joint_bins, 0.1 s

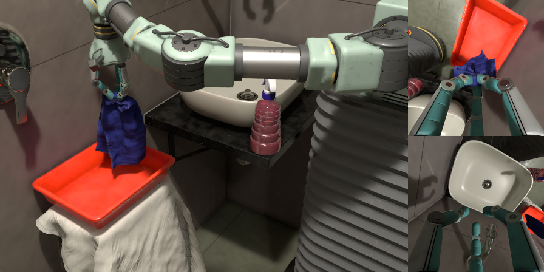R joints 123 19 -108 49 -111 133 70, 591 -198 1166, 0 0 -100, 0 100 0, 30, tips 0 -23 147, 20 12 147, -20 12 147. L joints 88 41 -70 58 127 -132 -61, 608 395 958, 0 0 -100, 57 82 0, 5, tips 0 9 146, 6 -7 146, -12 -4 146. Torso joints 306. Camera -185 1056 1482, 52 -66 -54, -79 -61 -1

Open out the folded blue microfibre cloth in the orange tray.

128 128 128 128 128 128 128 55 128 128 128 128 128 128 128 128 128 127 126 129 133 128 126 121 73 128 128 128 128 128 128 128 128 128 128
